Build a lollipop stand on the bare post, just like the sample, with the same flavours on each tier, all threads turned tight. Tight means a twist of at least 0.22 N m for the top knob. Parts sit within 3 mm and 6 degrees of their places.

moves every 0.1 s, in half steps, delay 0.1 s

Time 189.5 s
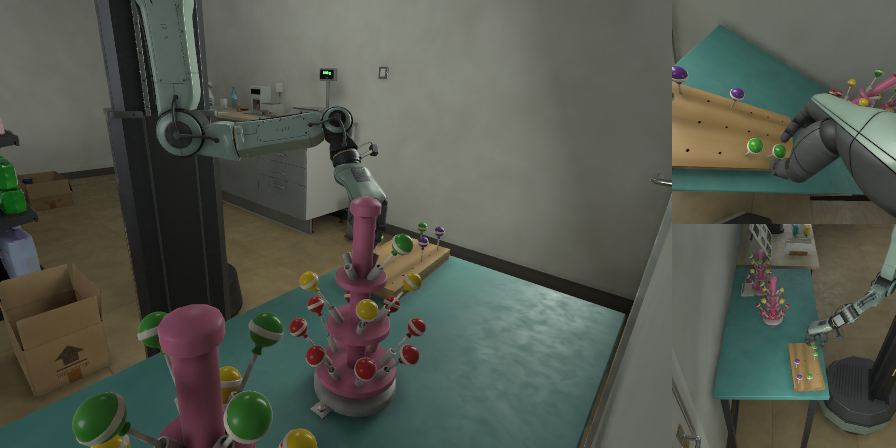C520 R521581452500600501545501411018t519530649i520581651m508553589r487548579e417528469

Rt500504500i501493500
Rt500505500i501493500
Rt500501500i501495500
Rt500504499i500495498
Rt501508498i501492497m500500497r500500497
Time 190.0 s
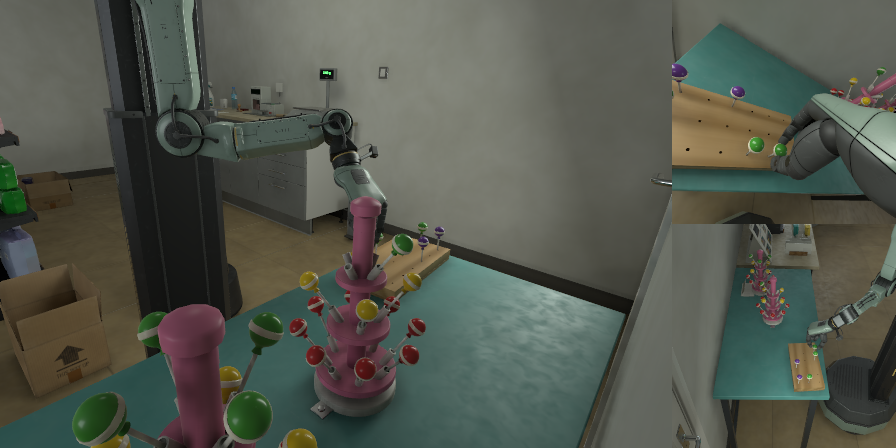C520 R521581452500600501545501411012t519532649i521574651m508553589r487548579e417528469

R500496500t501512497i501490496m500500496r500500496
R500472500
R498446494t501512497i502489497m500500496r500500497
R486434469506502498500m500500496r500500497
R471434442512504495500m500500496r500500497
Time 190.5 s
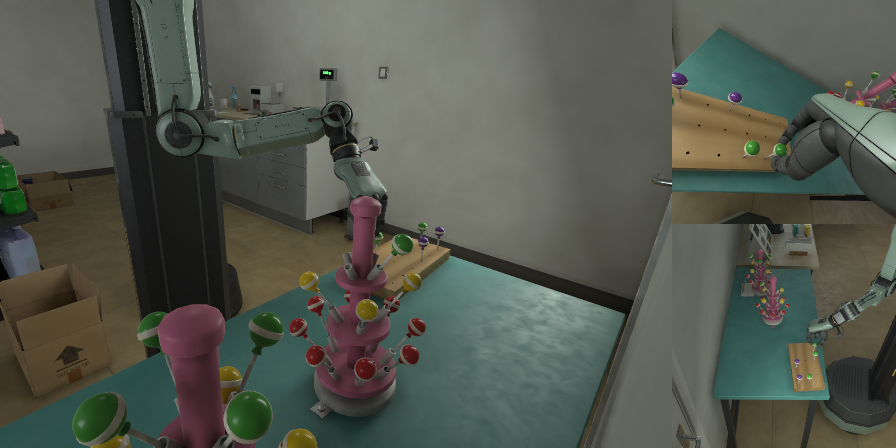C520 R521573450501600501545501411010t520534649i521573650m508553584r487549575e417528469

R464448428514504493500t501511498m500500496r500501497
R464460424514504493500m500500496r500501497
R464466424512504495500
R468468422510504495500m500500497r500501497
R470470420510504495500
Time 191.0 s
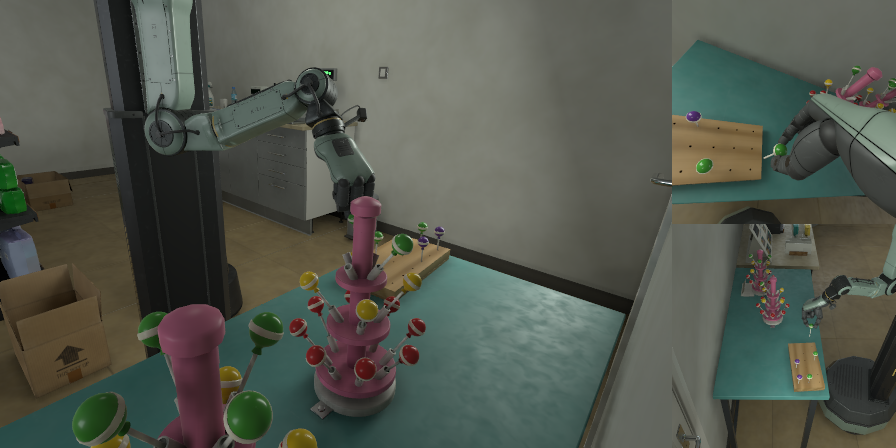C520 R511560431507599515542511410010t519533649i521573650m508553579r487550570e412528471

R470470420510504495500m500501498r500501498
R470468418510506495500
R471468416510506495500
R473466410510506495500m500500499r500501499
R473466404510508495500
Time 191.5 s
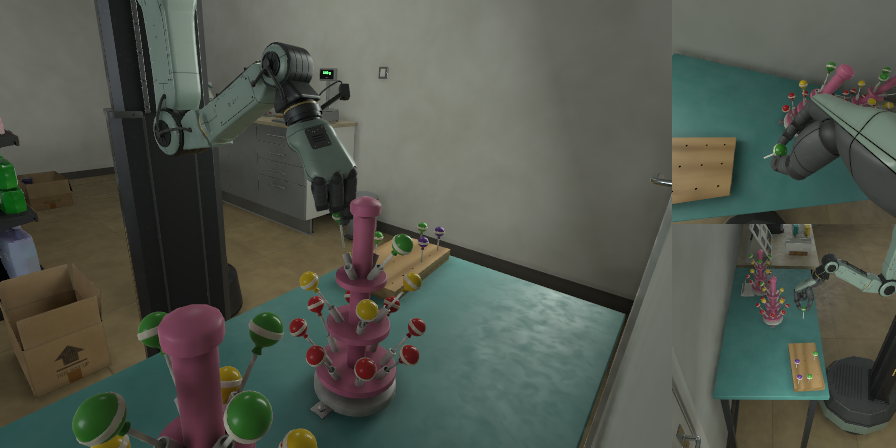C520 R503551408514595526539519410011t519533649i521573650m508554576r487551568e420528467

R473464398510508495500
R474460390512508493500
R474456384510510493500
R478456383510510493500
R484458385510510493500
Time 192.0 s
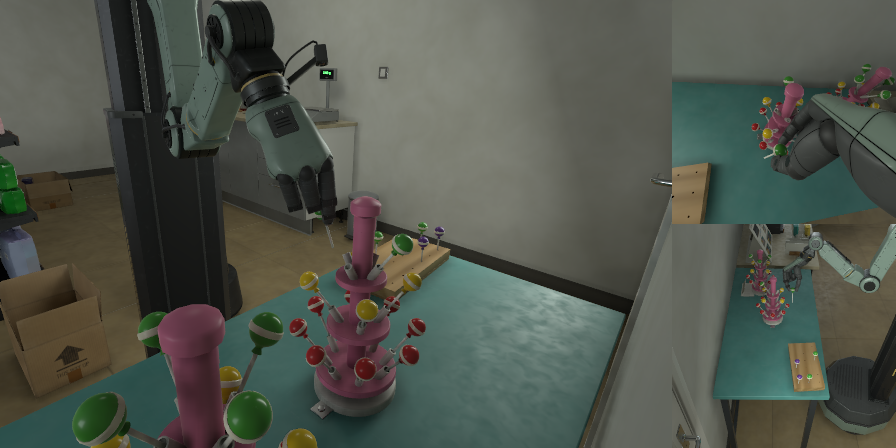C520 R496540378524590536534527410011t519533649i521573650m508554576r487552567e431524445

R490458387506510492500
R498462396504510494500
R505472412504510494500
R509484436502508496500
R510498466500506498500
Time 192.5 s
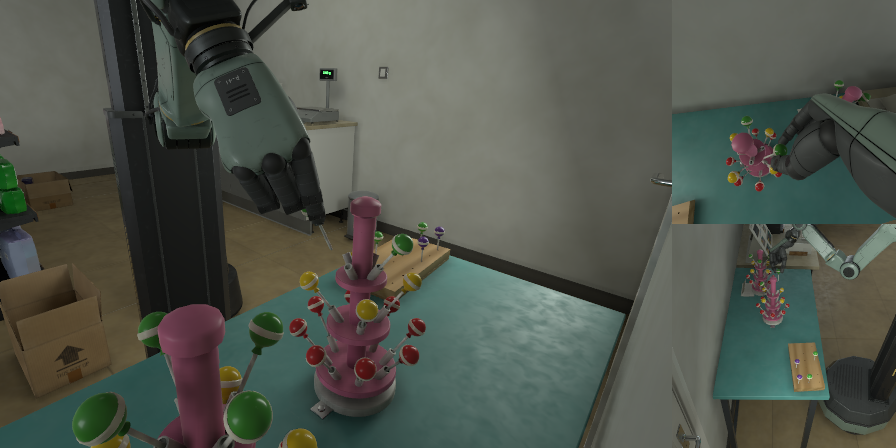C520 R495530350533585541528532410011t519534649i521573650m508554576r487552567e436514422

R511504489t502511497i501490497
R508504498
hold
hold
hold
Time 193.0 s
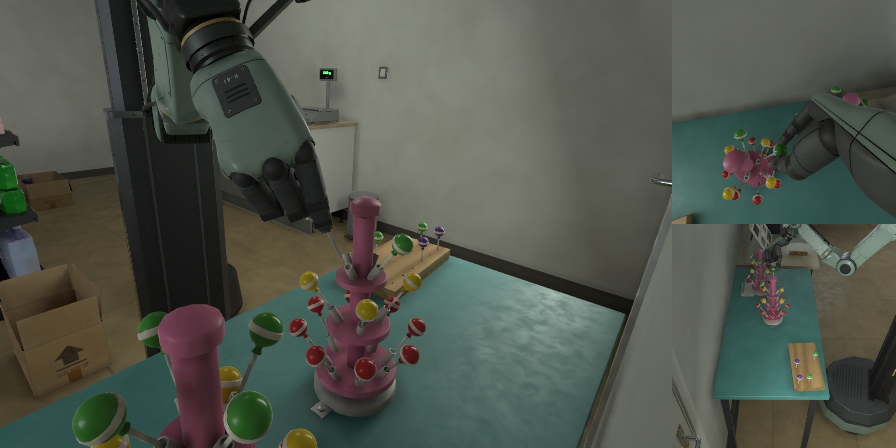C520 R497530347534585540527532409010t520534649i521573650m508554576r487552567e436514422

R508516506506498498500
R515532513510498497500
R515534513508498496500
R513530513
R511526513
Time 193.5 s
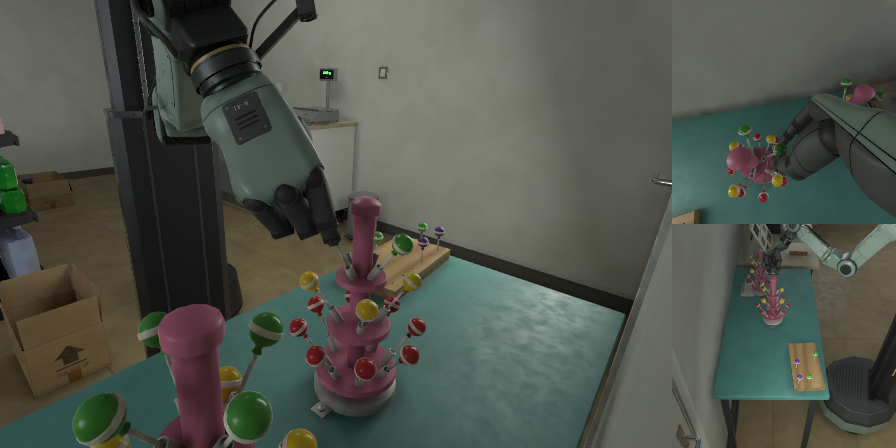C520 R500537349535582545529536411010t520534649i521573650m508554576r487552567e436515423

R509522511
R506512506
hold
hold
hold
hold
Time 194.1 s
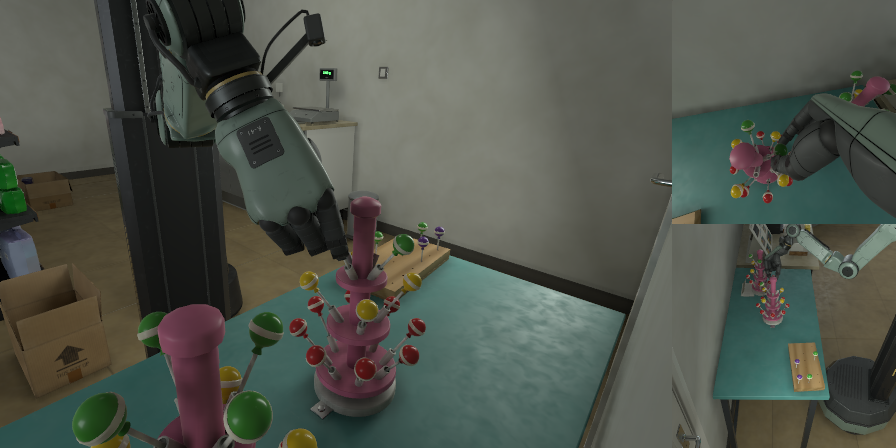C520 R502540351535582545529536411010t520534649i521573650m508554576r487552567e436516425

hold
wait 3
R500502500498496498500t501507498i501493498
R500502500498494498500t500502500i500498500
Rt500499500i500501500
hold
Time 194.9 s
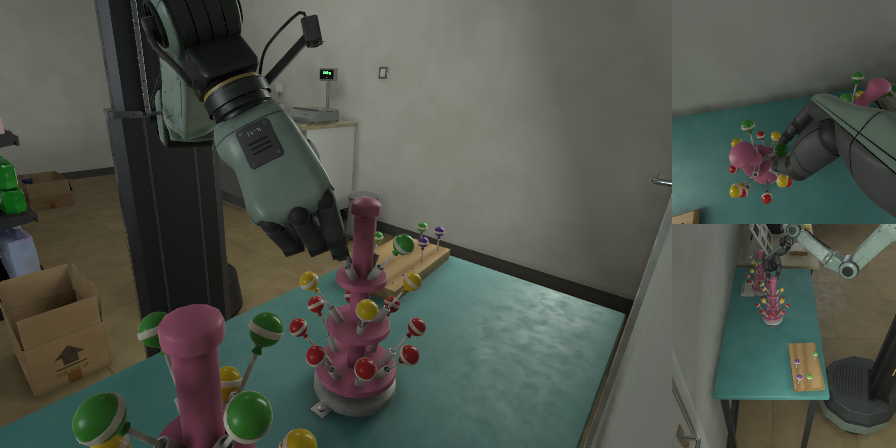C520 R501540351535582545531535412012t520533649i521574651m508554576r487552567e436516425

Rt500499500i500501500
Ri500501500
Rt500496500i499504500
R498496498t500493500i499509499m500499505r500498505
R491476489t500491500i499512500r500498506
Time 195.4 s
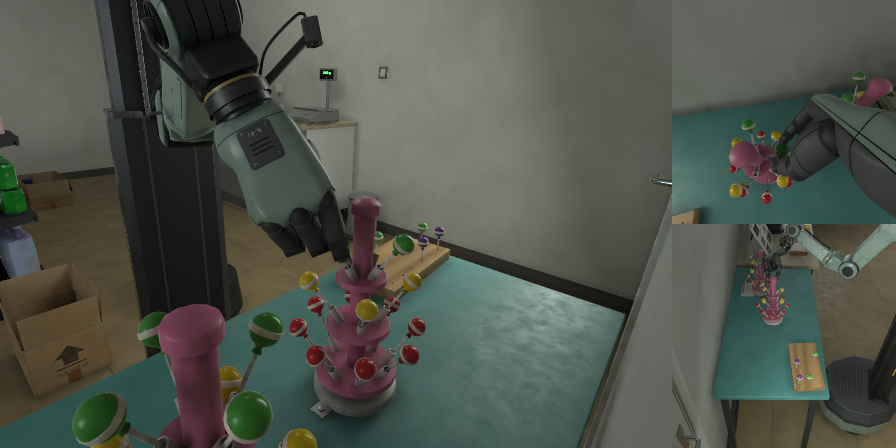C520 R502541351535582545531535412016t520530649i521577651m508554576r487552567e436516425

R481454485498500500500i499509500m500499509r500499508
R473444519494500502500t500498500m500499507r500499507
R473446563492500506500t500501500m500500507r500499506
R486466601490500507500m500500503
R501488620490500507500m500500503
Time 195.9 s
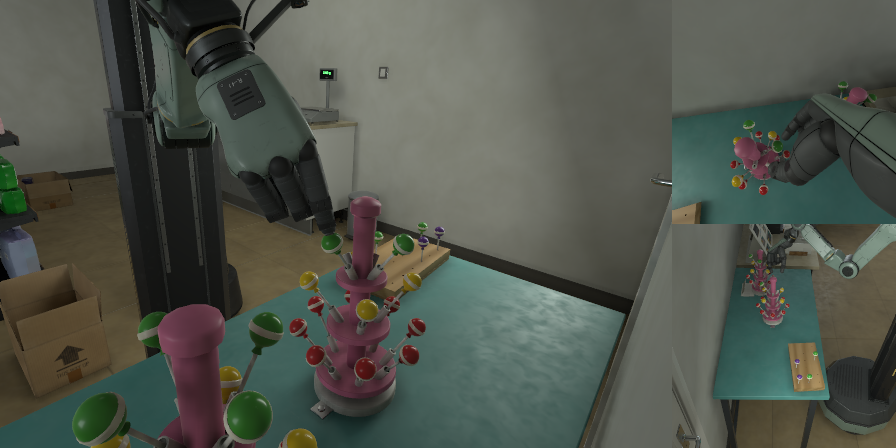C520 R496528358533585540530530410027t520523649i519588650m508552587r487549578e434519431

R513508625489498509500r500500501
R519520621489498509500
R524528617491498510500
R526532616492498508500
R528534606490498507500
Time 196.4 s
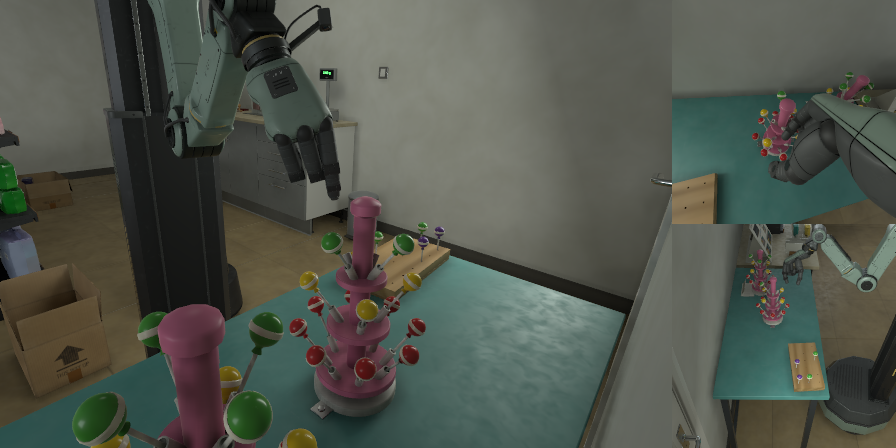C520 R500532391526592530528522407027t520524649i519588650m508552589r487549580e428526457

R529534596492498508500
R529536588494498508500
R531538584492498508500
R532538582492496508500
R532538582492496506500
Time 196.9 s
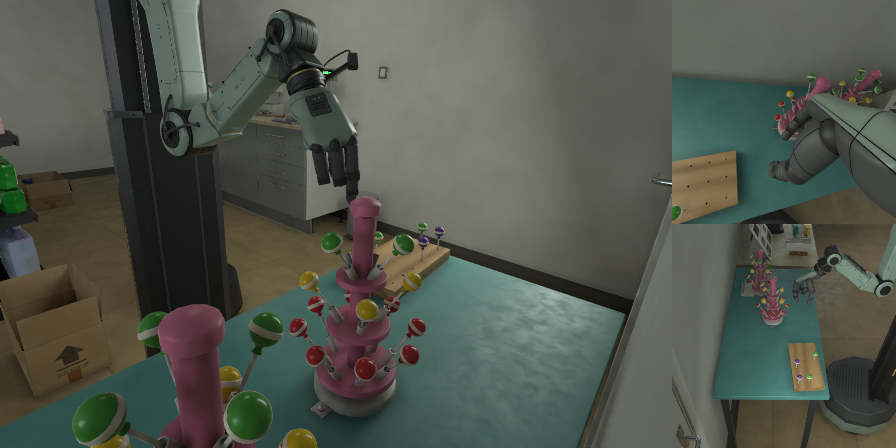C520 R508543417518596520528515405027t520524649i519588650m508552589r487549580e419528468

R532542580492498506500
R536542578492498508500
R538548580491496510500
R541552584491496510500
R543558586490496507500
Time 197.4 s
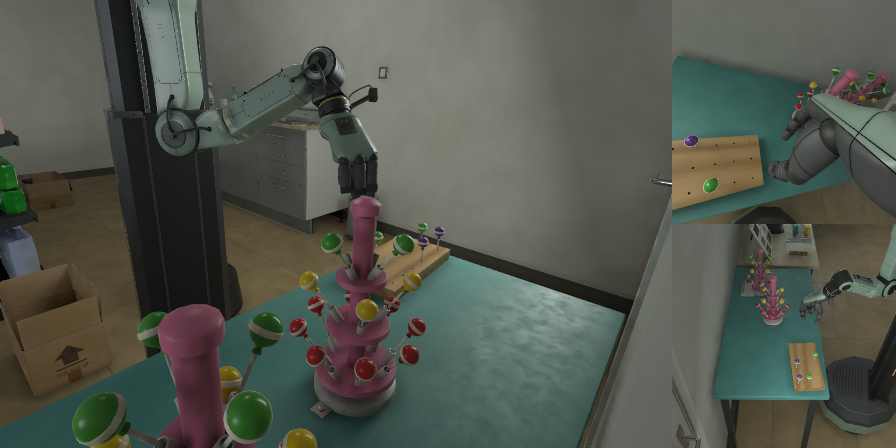C520 R518555439509599511529507405027t520524649i519588650m508552589r487549580e420528469

R545562585489494509500
R540560572491494510500
R531552556494496508500
R520540535496498504500
R511526517498498502500
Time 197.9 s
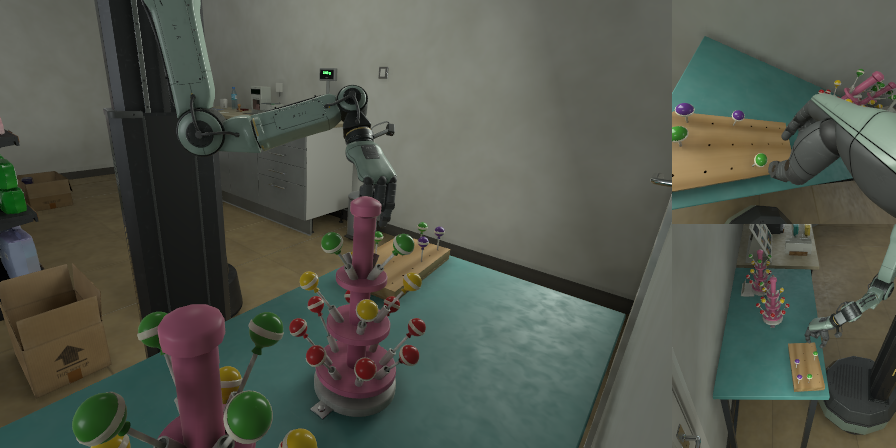C520 R528571458501600501533500405027t520524649i519588650m508552589r487549580e430527472

R504514506
hold
R500500500
hold
hold
R498516500t500501500i500497500
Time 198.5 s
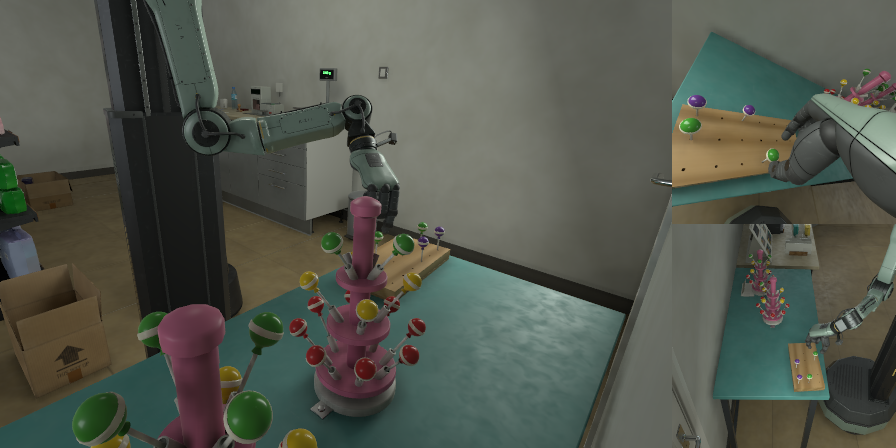C520 R529574460500600500533500406027t520524649i519588650m508552589r487549580e430527472

R498532498t500505500i501494500
R500534498i501493500
R500530500t500505500i501493500
R500518500t499504500i500493500
Rt499504500i500493500
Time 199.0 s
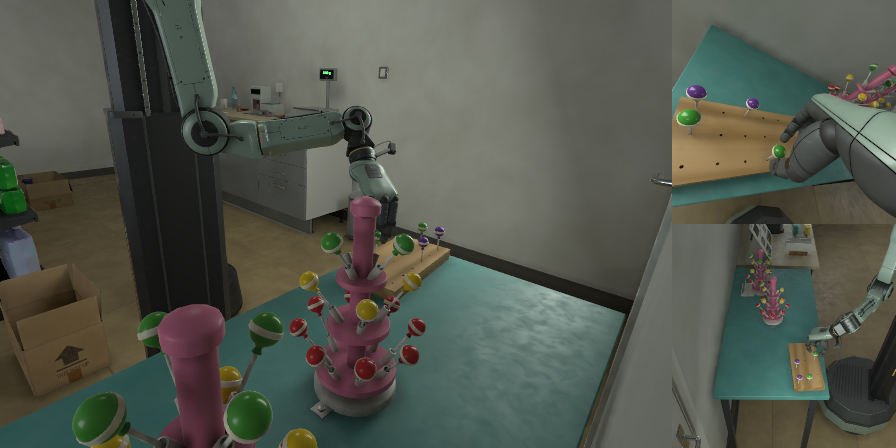C520 R529581460500600500533500406017t520529649i521580651m508552589r487549580e430527472

Rt500505500i501493500
Rt500505500i501493500
Rt500501499i500497499
Rt501505499i501494498m500500499r500500499
Rt501509498i501491497m500500497r500500496
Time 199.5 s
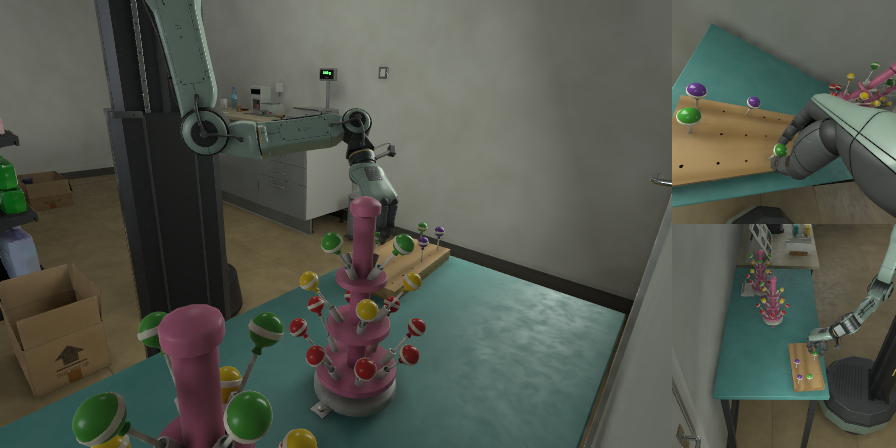C520 R529581460501600500533500406011t519532649i521573651m508552589r487549580e430527472

R500496500t501512497i501490497m500500496
R498472500m500500496r500500496
R500446498498500502500t501512497i502489497m500500496r500500497
R501426486494502504500m500500496r500500497
R504416470490502507500t501511498m500500496r500500497
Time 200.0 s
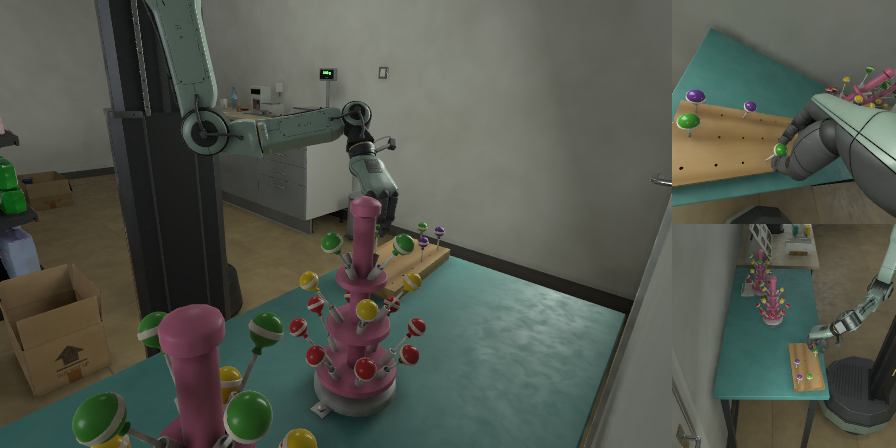C520 R529573459500600499533499406010t519533648i521573650m508552583r487549574e431527472

R505414446487502509500m500500496r500501497
R504418424485504511500
R503424412483504513500m500500496r500501497
R503432406483504513500
R503436402481504511500
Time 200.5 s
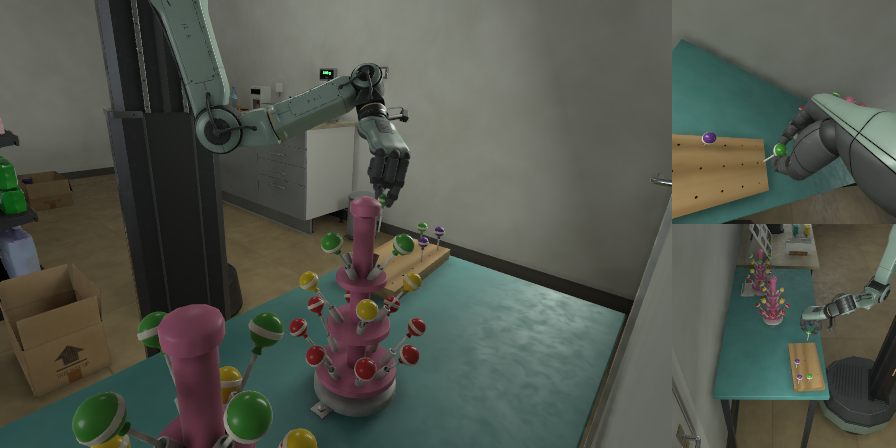C520 R529550440490599487531490405010t519533649i521573650m508552578r487550570e441525470

R504442398481504511500m500502499r500501498
R504446396481504511500
R502450396481504511500
R500454392481504511500
R500460390481504511500
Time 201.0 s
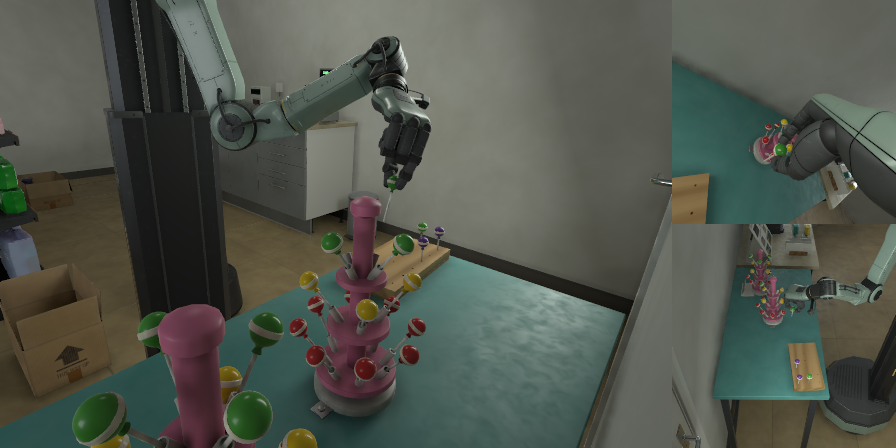C520 R529535411479594472529479407011t519533649i521573650m509554576r487551567e451522464

R498466392481504509500
R496474396483504509500
R493488409485502509500
R492500429488500507500
R492508456490500503500
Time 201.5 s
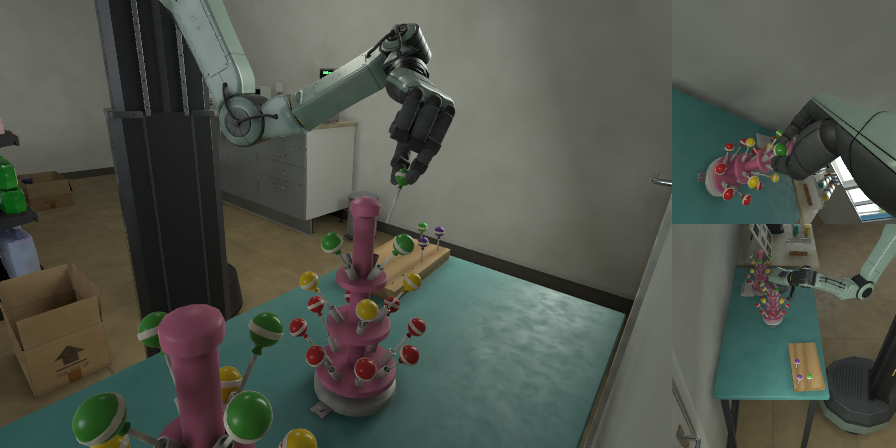C520 R527528383469587461528469409011t519533649i521573650m509554576r487551567e457519456

R493510478
R496508492496500500500
R500504498
R500502500t502511498r500501500
hold
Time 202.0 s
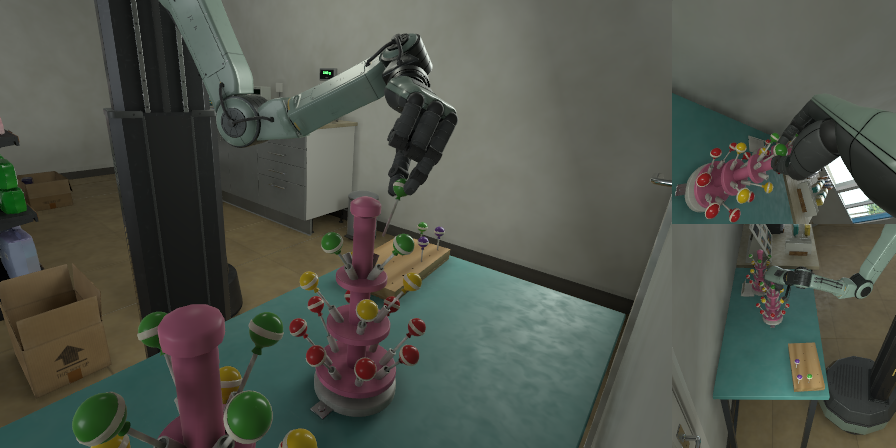C520 R526530378468585458528466410011t519533649i521573650m509554576r487551567e456519456

hold
R494516492502502502500
R489530483504502502500
R487534483504502500500
R487530485
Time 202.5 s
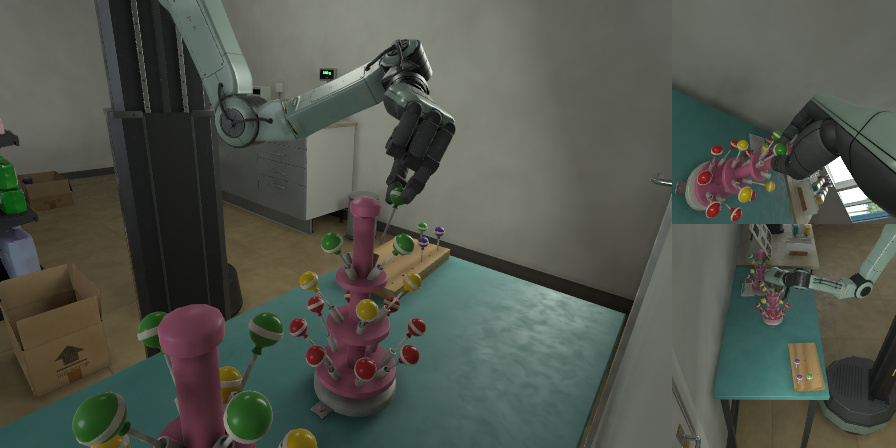C520 R524534376466585460528468409011t520533649i521573650m509554576r487552567e454520455

R489526487
R490522491
R494512496
hold
hold
